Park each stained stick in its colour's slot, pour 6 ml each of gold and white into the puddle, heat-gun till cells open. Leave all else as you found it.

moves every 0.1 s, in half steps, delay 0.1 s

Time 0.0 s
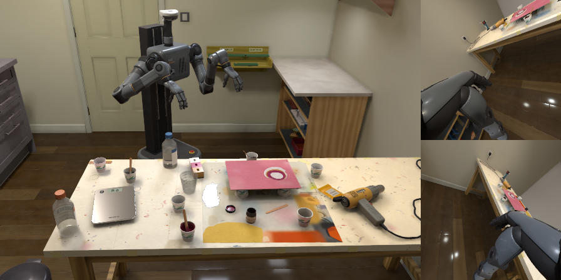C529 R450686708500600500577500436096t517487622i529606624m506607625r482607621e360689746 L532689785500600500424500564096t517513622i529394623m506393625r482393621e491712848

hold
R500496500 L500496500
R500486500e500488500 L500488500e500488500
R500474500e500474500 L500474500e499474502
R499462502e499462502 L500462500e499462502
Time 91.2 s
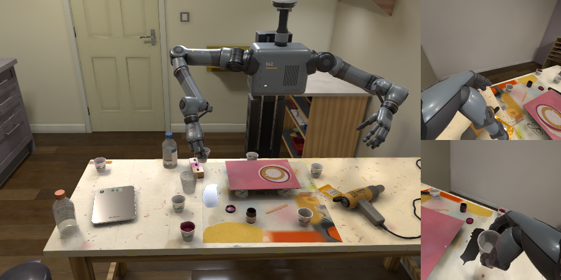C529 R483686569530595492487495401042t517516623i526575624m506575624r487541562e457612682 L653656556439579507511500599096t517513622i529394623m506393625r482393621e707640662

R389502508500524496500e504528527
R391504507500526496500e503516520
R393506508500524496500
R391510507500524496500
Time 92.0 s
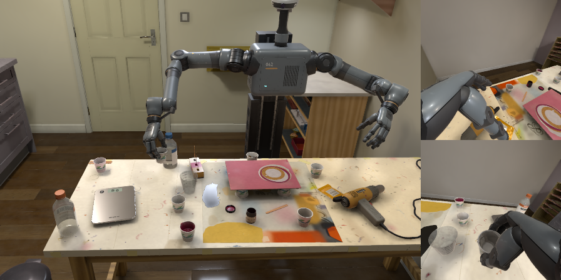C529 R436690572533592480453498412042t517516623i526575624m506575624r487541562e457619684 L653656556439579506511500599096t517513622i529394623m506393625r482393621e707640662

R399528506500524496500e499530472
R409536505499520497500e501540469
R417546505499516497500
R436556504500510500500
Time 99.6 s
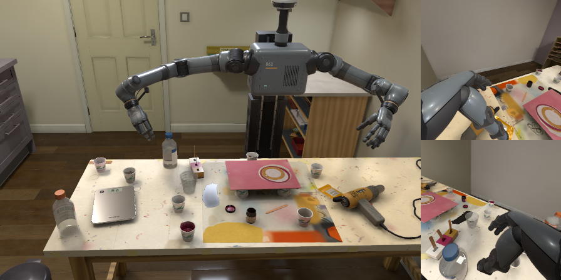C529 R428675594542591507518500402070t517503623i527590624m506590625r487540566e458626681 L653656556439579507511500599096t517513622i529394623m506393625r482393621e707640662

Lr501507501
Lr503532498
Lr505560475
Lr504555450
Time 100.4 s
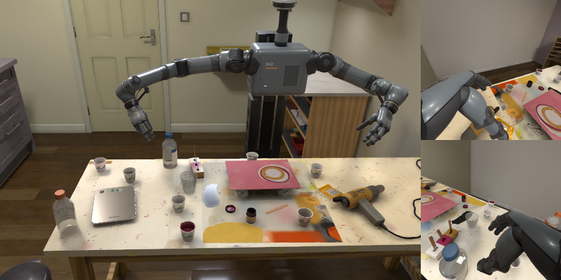C529 R428675594542591507518500402070t517503623i527590624m506590625r487540566e458626681 L653656556439579507511500599096t517513622i529394623m506393625r487461571e707640662

L502506496502496496500r500499496
L505518491505490491500
L506534485506484485500
L509548480507480479500
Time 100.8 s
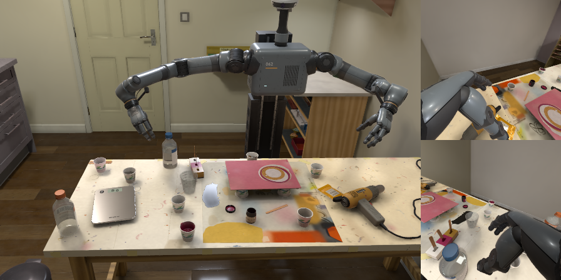C529 R428675594542591507518500402070t517503623i527590624m506590625r487540566e458626681 L654659554442581506506497600096t517513622i529394623m506393625r487460567e707639661

L512556474509476475500
L511560472510472474500
L511560472510472474500
L511560472510474474500
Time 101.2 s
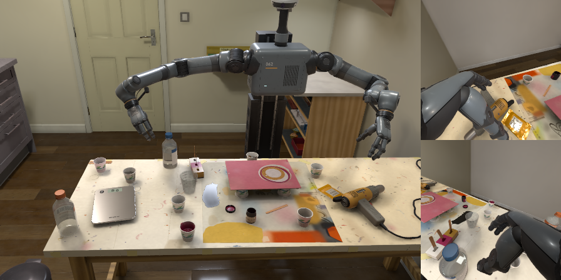C529 R428675594542591507518500402070t517503623i527590624m506590625r487540566e458626681 L656671549457590502486491599096t517513622i529394623m506393625r487460567e706639656

L511560472508474473500
L511560472508474473500
L511560472510474474500
L511560472510474474500
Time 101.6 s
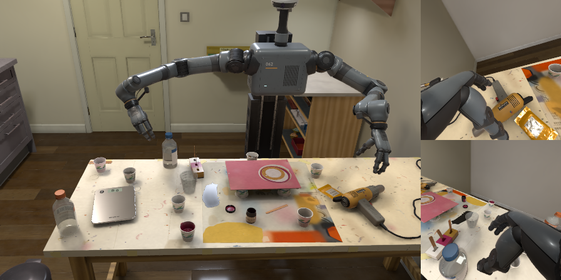C529 R428675594542591507518500402070t517503623i527590624m506590625r487540566e458626681 L659684542475597503466489593096t517513622i529394623m506393625r487460567e700644646

L510564474510474474500
L510568474509476475500
L507566479506480481500
L504554489503490490500
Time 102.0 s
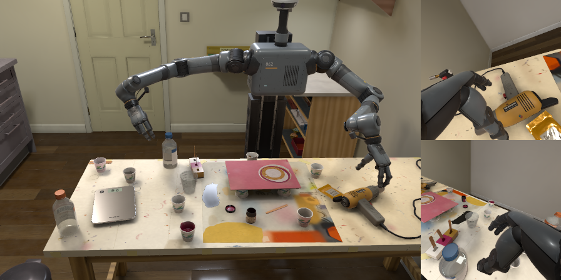C529 R428675594542591507518500402070t517503623i527590624m506590625r487540566e458626681 L662698537493599507447490584096t517513622i529394623m506393625r487460567e691650637

L503540499
hold
L502504501
hold
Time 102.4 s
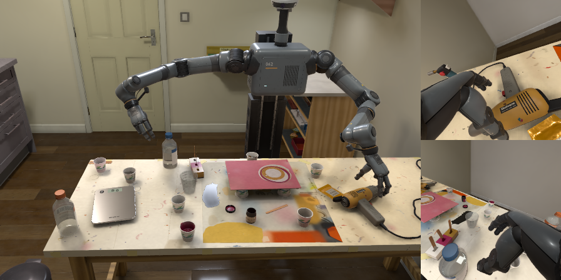C529 R428675594542591507518500402070t517503623i527590624m506590625r487540566e458626681 L662705536495600508445491583096t517513622i529394623m506393625r487460567e690651637

hold
L496516495
L493532492500502500500e489504492
L490546490
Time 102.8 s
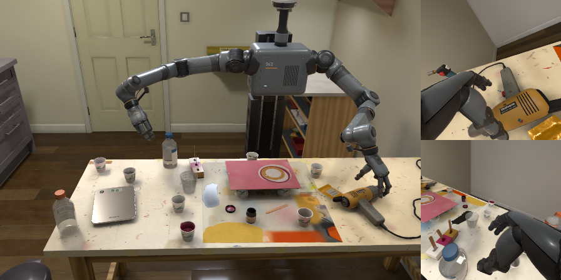C529 R428675594542591507518500402070t517503623i527590624m506590625r487540566e458626681 L661707535495600508445491583096t517513622i529394623m506393625r487460567e688652636

L489550492500502500500
L490548497
L495538502
R500498500 L496532507
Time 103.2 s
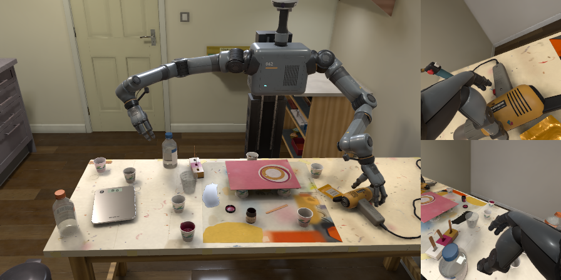C529 R428675594542591507518500402070t517503623i527590624m506590625r487540566e458626681 L659717534495600508446491584096t517513622i529394623m506393625r487460567e685655635

L498528508
L499518506
hold
hold
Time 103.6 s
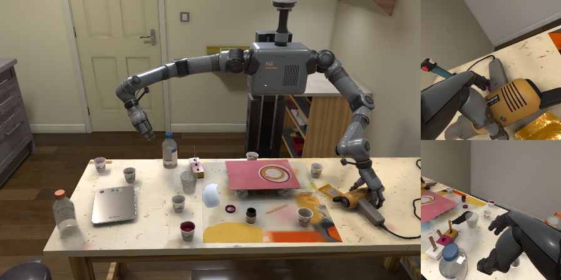C529 R428675594542591507518500402070t517503623i527590624m506590625r487540566e458626681 L659721535495600507446491584096t517514622i529393623m506393625r487460567e684657635

hold
Lt500498501
Lm500503500
Lt500499500m500505500
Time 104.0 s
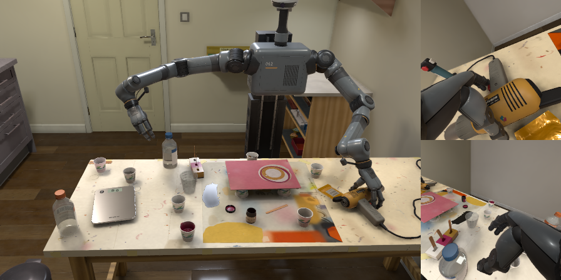C529 R428675594542591507518500402070t517503623i527590624m506590625r487540566e458626681 L659721535495600507446491584096t517514622i529393623m506393625r487460566e684657635

Lm500505500
Lm500505500
Lm500505500
Lm500505500
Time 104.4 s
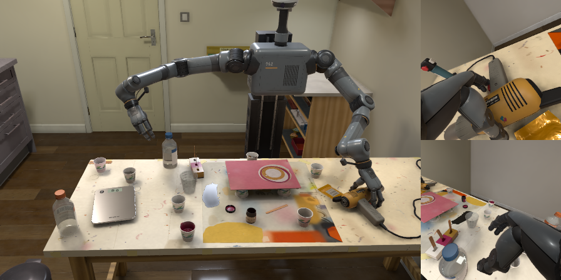C529 R428675594542591507518500402070t517503623i527590624m506590625r487540566e458626681 L659721535495600508446491584096t517513621i529393623m506400625r487460566e684657635

Lm500505500
Lm500505500
Lm500505500
Lm500505500
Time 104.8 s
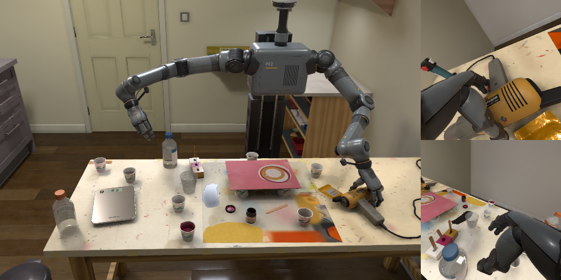C529 R428675594542591507518500402070t517503623i527590624m506590625r487540566e458626681 L659721535495600508446491584096t517513621i529393623m506406624r487460566e684657635

Lm500505500
Lm500505500
Lm500505500
Lm500505500
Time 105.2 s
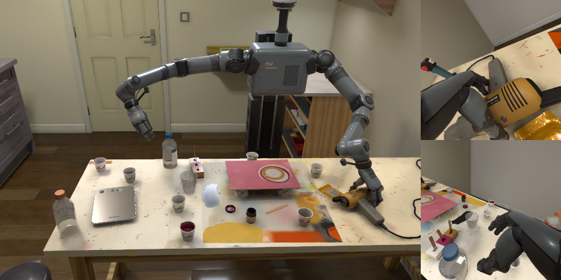C529 R428675594542591507518500402070t517503623i527590624m506590625r487540566e458626681 L659722535495600508446491584094t517514621i529393623m506412624r487460566e684657635

Lm500505500
Lm500505500
Lm500505500
Lm500505500
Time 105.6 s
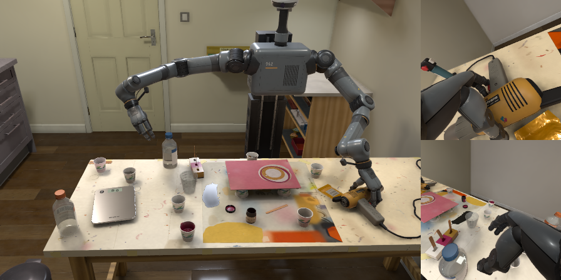C529 R428675594542591507518500402070t517503623i527590624m506590625r487540566e458626681 L659722535495600508446491584091t517514621i529393623m506419625r487460566e684657635

Lm500505500
Lm500505500
Lm500505500
Lm500505500
